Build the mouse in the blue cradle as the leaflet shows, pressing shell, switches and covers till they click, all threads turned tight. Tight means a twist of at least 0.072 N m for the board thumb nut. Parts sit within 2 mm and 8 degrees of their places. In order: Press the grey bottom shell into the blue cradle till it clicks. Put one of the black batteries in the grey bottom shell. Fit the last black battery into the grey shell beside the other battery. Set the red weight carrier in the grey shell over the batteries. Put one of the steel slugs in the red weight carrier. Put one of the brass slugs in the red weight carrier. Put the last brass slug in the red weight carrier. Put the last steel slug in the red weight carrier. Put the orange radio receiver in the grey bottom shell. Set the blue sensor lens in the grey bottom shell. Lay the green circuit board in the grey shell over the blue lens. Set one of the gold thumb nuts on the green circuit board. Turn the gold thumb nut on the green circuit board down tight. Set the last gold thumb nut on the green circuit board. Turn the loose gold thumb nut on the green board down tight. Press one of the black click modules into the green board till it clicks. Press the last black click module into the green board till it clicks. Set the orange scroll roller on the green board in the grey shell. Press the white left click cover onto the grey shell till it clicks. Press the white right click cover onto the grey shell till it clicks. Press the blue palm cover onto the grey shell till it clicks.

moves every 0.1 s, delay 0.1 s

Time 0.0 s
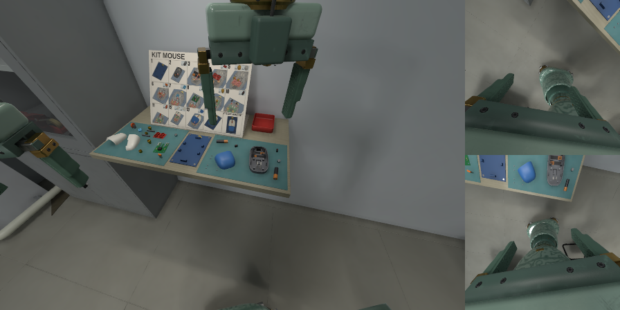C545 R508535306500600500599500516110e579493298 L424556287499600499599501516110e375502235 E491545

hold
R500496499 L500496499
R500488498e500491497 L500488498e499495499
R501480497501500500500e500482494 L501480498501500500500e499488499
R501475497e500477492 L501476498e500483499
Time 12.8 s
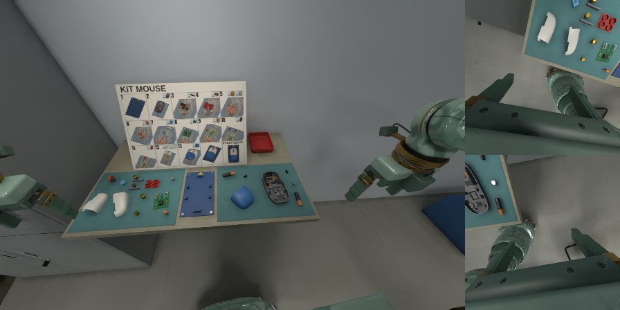C545 R590591305500600500599500515110e638530251 L395591288500600500599500515110e364547224 E491545

E502503
E508514
E513523
E512522
hold
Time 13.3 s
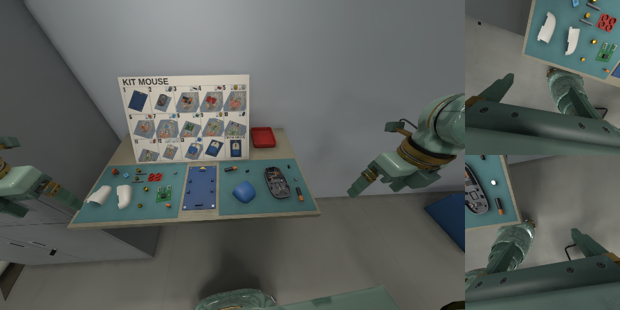C548 R592590302500600500599500512110e639529247 L397590293500600500599500512110e364546229 E493549

hold
hold
hold
hold
hold
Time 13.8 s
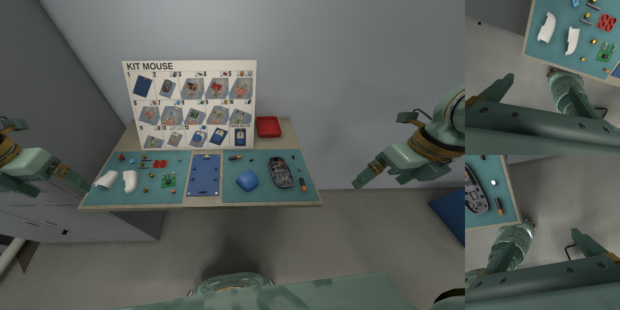C550 R594589301500600500600500510110e639528244 L398589295500600500600500510110e364546232 E494551

R495502503 L504502504500505500500
R488506507 L509506511500512500500
R474513516500499500500 L518513525500525500500
R461519524500499500472 L527520537500538500460
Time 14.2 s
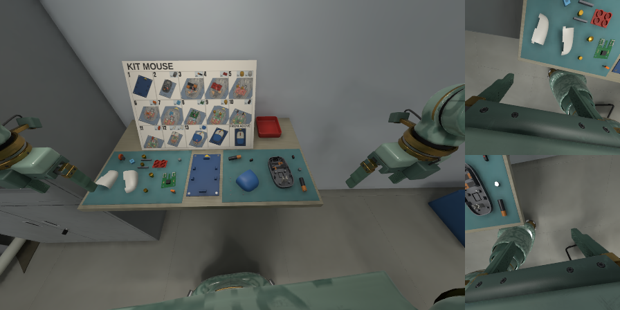C550 R588592305500600500599500510110e638539253 L402592301500600500599499490110e366552241 E494551

R453523530500499500500 L533524544501546500460
R449524531 L535525546501549501460
R449523530501499500500 L535525545501549501500
R449523530 L535525546501550500500e541530544
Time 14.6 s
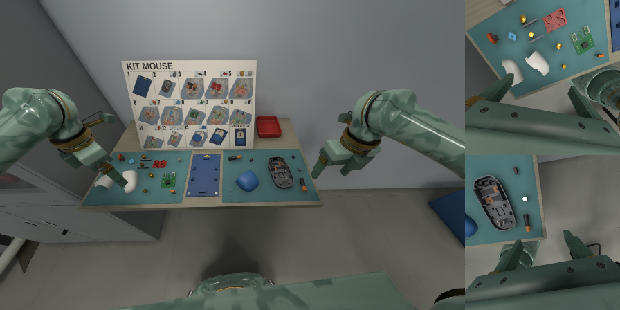C550 R567602318500600500599500511082e624564277 L416603320500600499568499427089e379569262 E494551

R450524529501499500500 L535525545501549500460e542522539
R454522527 L532523542501545500472e541517534
R465516520501499501500 L524517531502534500500e534514523
R478510513501499501500 L516511519502521500500
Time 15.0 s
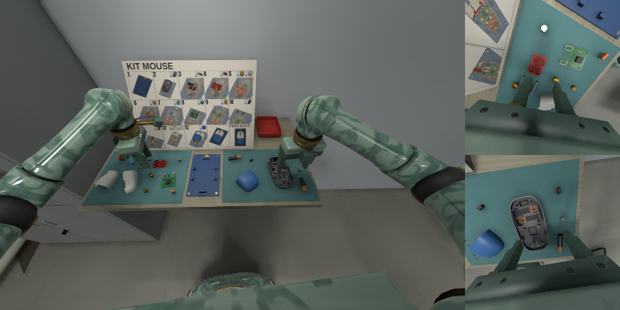C550 R548611329500600500599500512082e606575290 L429612337499600498510499401042e396576277 E494551

R490505506 L508504509501510500500
hold
hold
L499500500501500500500
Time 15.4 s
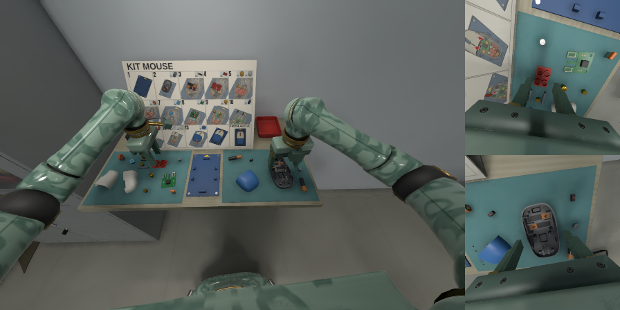C550 R545613331500600500599500513082e604576292 L431614340499600499501499400042e400578279 E494551

hold
hold
hold
R500502499
R499506499 L500499499
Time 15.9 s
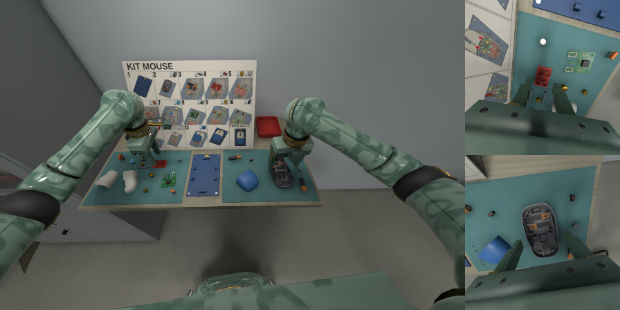C550 R545613331499600501599500513082e604577291 L431614340499600500501500400042e400578279 E494551

R499511499
R500515499
R500514499500500501500
R500511499
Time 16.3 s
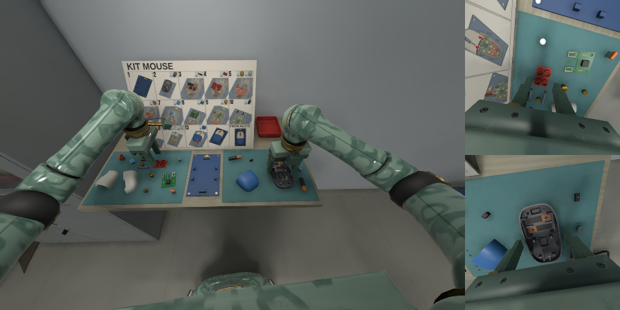C550 R545619331499600500599501512082e603580289 L431614340499600500501500400042e400578279 E494551

R500506499500500500500
hold
hold
R500499500500500500483
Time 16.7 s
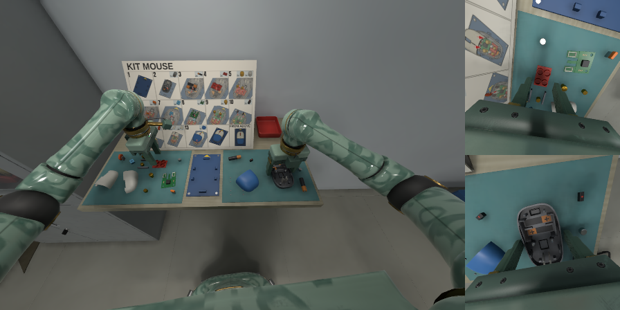C550 R545621331499600500599501512082e602581289 L431614340499600500501500400042e400578279 E494551

hold
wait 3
R500500499500500500493
R500500499500500500504
hold
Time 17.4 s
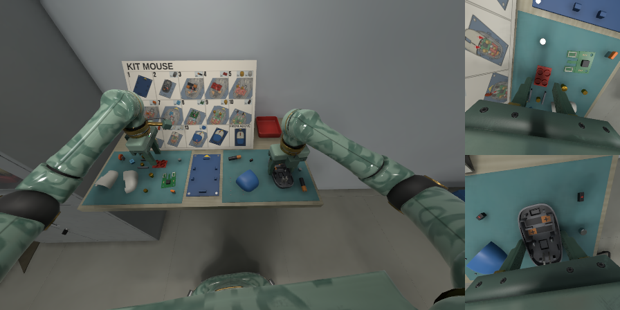C550 R545621331499600500599501513068e602581289 L431614340499600500501500400042e400578279 E494551

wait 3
R500496500
R497491500500497500500
R489483499500486500500
R478479499500473500500
